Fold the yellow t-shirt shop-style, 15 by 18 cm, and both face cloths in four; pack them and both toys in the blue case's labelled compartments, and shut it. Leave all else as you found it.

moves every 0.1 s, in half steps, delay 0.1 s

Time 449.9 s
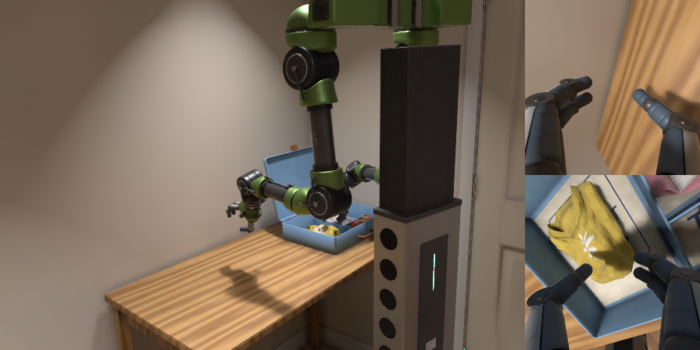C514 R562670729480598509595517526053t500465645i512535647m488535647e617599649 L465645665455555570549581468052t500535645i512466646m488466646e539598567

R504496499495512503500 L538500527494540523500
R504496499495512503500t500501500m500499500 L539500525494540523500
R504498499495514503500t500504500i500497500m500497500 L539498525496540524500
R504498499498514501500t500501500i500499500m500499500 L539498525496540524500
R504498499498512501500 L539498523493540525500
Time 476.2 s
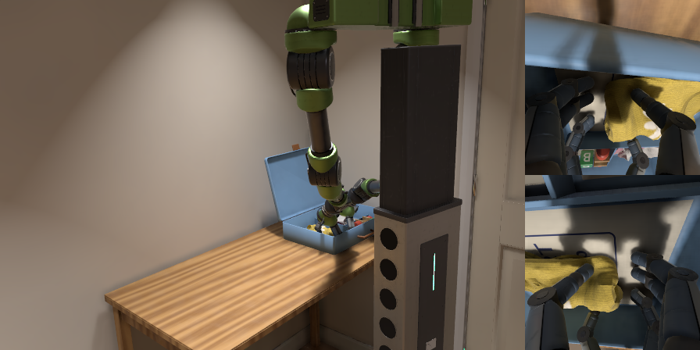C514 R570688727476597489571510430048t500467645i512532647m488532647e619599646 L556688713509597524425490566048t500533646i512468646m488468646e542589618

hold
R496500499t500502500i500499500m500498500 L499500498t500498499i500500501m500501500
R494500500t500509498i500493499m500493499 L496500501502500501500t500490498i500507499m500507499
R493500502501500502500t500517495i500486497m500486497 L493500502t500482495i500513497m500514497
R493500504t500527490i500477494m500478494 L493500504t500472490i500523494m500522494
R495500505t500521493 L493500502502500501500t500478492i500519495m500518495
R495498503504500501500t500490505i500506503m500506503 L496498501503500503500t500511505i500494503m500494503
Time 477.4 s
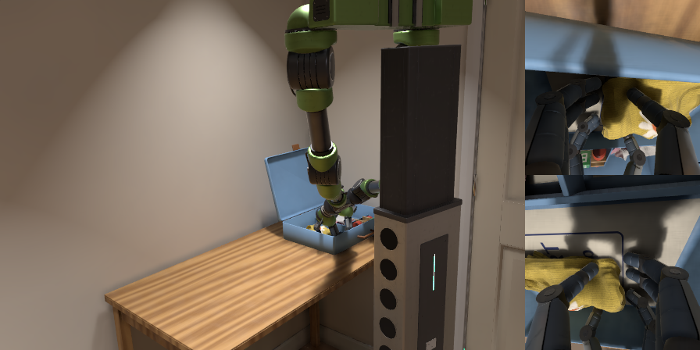C514 R568688729474596491570513430032t500474646i512522646m488523647e618599647 L554688714506596526425487565031t500526646i512477646m488477646e543588620

R495500503503500503500t500513495i500492498m500491497 L495500503t500476490i500517494m500517494
R496500501503500503500t500521492i500485495m500485495 L495500503503500503500t500477490i500518494m500518494
R496500501503500503500t500528487i500478492m500478492 L495498503503500503500t500477488i500519492m500520492
R496498501503502503500t500527485i500477490m500477490 L496498501503500503500i500516494
R496498501503502503500t500518490i500484493m500482492 L496498501503498503500t500484493i500514495m500515495
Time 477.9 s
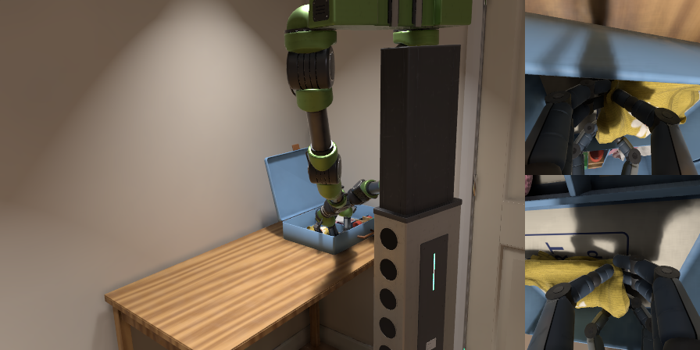C514 R567688730472596494569516430000t500495638i512506641m488511643e618599647 L553688715504596528425484565001t500507640i512491643m488489643e543588621

R496498501503502505500t500517491i500487495m500481492 L496498501505498504500t500481490i500517493m500518493
R496498501505500505500t500516492m500482493 L496498501505498505500t500479489i500518492m500519492
Ri500489495 Lt500480489i500517492
R498498499503500503500t500514494i500490496m500484494 Lt500483491i500515493m500516493
Rt500511495i500492497m500486495 L499498498502500501500t500485493i500513494m500514494
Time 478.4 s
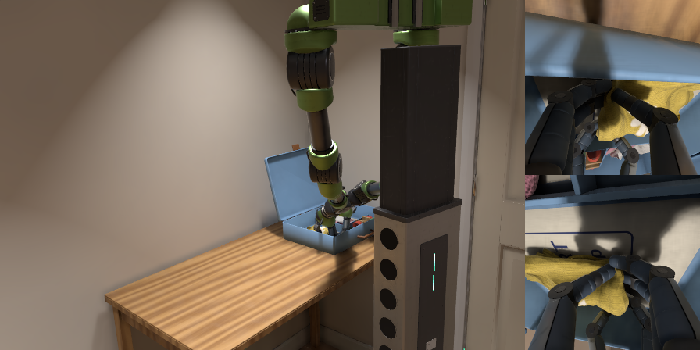C514 R566688731469595496569519430000t500496640i512505642m488511644e618599647 L553688716501595531425481563000t500507641i512491644m488489644e544587621

Rt500508497i500494498m500488496 Lt500487494i500511495m500513495
Rt500515491i500488494m500482492 Lt500480488i500518491m500519491
Rt500517490i500487493m500481491 Lt500477486i500520490m500522490
Rt500519488i500485492m500479489
Rt500521487i500484491m500477489 Li500520490
Ri500483491 Lt500476486m500522489
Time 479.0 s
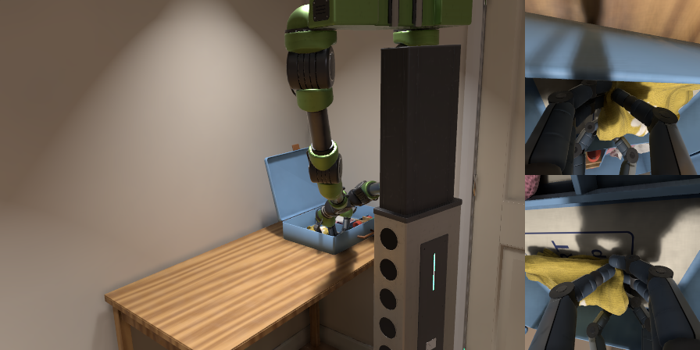C514 R566688731469595496568520430000t500496640i512503642m488511645e618599647 L553688716501595531425480563000t500507641i512491644m488490645e544587621

Rt500521486m500477488
Rt500521487m500476488 Li500521490
Rm500475488 Lt500476485i500521489
hold
Rm500475487
Ri500486492
Rm500474487
hold
hold
R499500498
R497500495
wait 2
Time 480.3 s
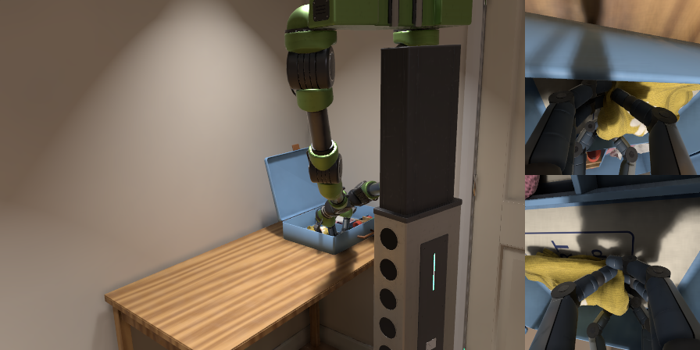C514 R566688730469595496568520430000t500498640i512501642m488511646e618599647 L553688716501595531425480563000t500507641i512491645m488490645e544587621

R499498498
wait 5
R501492498 L499494498
R500486500502500501500 L498486499501500502500
R501476502504498501500 L498478499501502502500
R501470504503496503500 L498472501503502503500
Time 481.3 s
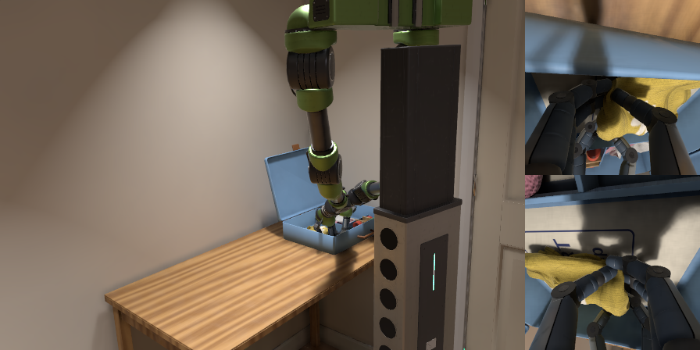C514 R566687731468595497568521430000t500498640i512501642m488511646e619599646 L552687716501595532426479563000t500507641i512491645m488490645e543588619

R503468505503496503500 L496470501503502503500
R504468507505498504500 L493470502503502505500
R504470509505500504500 L493468504503502505500
R505470514505502504500 L493468504503500505500
R504470516505502504500 L491470504503500505500
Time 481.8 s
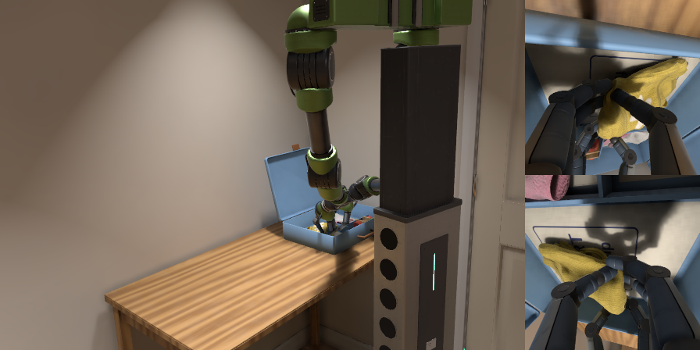C514 R567680733466594500569525432000t500498640i512501642m488511646e619599644 L551680717498594533427476564000t500507641i512491645m488490645e542591615

R504472516 L492472506503498505500
R505476514504500501500m500474486 L492476506503498505500
R503482511504500501500 L493482504
R502490507 L496488501501500502500
hold
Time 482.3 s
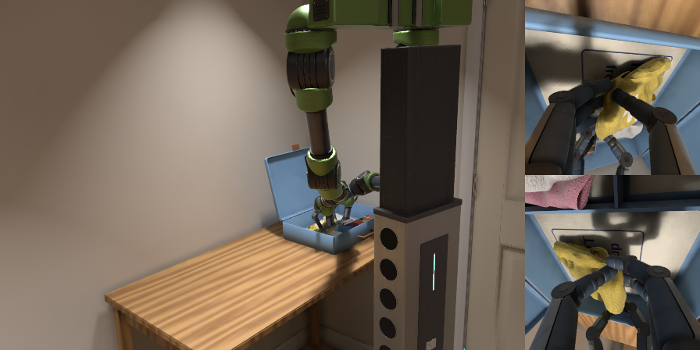C514 R568676736465594502568527432000t500498640i512501642m488511646e619599644 L550676719495594535427473563000t500507641i512491645m488490645e541591614

hold
hold
R498490501 L496492499
R495480505502500501500 L491482502501500502500
R491470512504500501500 L486472506
R488464513 L481464507501500504500
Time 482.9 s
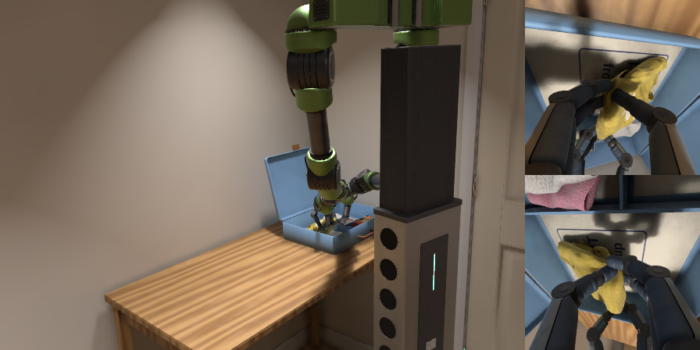C514 R567673738465593503568528432000t500498640i512501642m488511646e619599644 L549673720494593535428472563000t500507641i512491645m488490645e541591613

R487460517504500499500 L480460511
R485458519504502499500t500520487 L478458513499500504500
R485460519i500485492 L477460515499498504500
R485460519504502501500 L477460515501498504500
R483462518504500501500 L477462515501498504500i500521489
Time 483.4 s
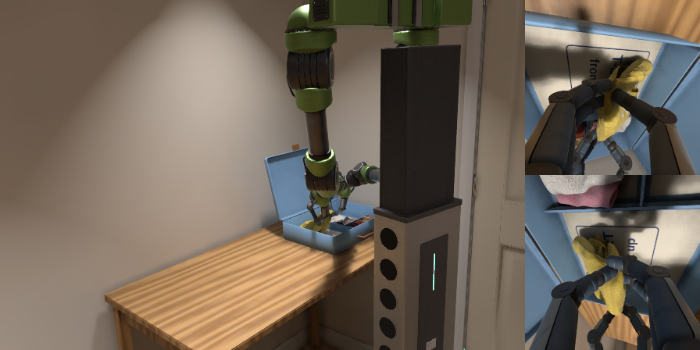C514 R564665742465593506567530432000t500498640i512501642m488511646e619599646 L544665723492593535428470563000t500507641i512491644m488490645e539592613

R483462518504500501500 L476462512501500504500m500523488
R480462519504500499500 L475462514501500504500
R480462521506500500500 L475464516501500504500
R480462521 L474464518
R480464521504502501500 L472466517501498504500
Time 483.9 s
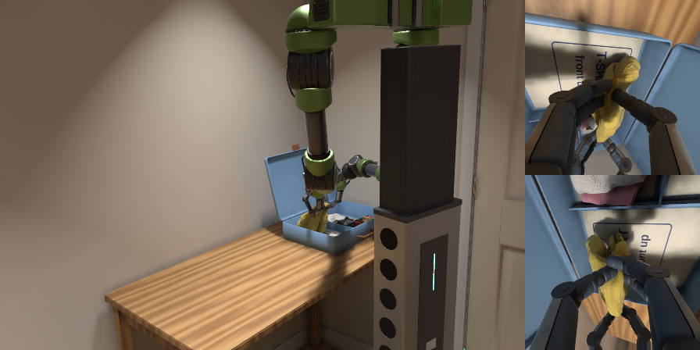C514 R559658747465593509568532434000t500498640i512501642m488511646e618599648 L539657727489593535429468563000t500507641i512491644m488490645e538591614

R479464523504502501500 L472466517501498504500
R477466523 L472468517
R480472519504500501500 L477472515499500504500
R486478513 L481480509
R492488506 L489488503
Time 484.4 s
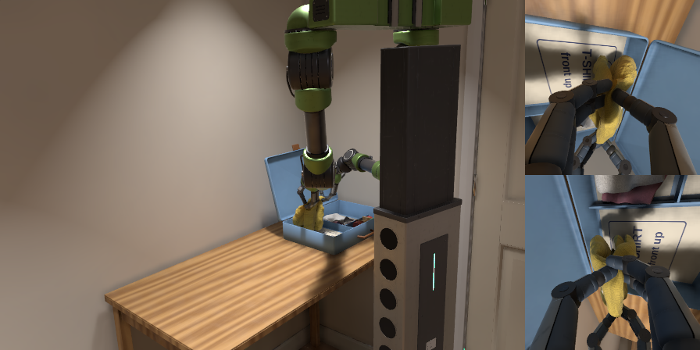C514 R555651751464593511567534434000t500498640i512501642m488511646e616598652 L534651731486593535429466562000t500507641i512492644m488490645e538590617

R498492501502500501500
R500496500
L497498495
hold
hold
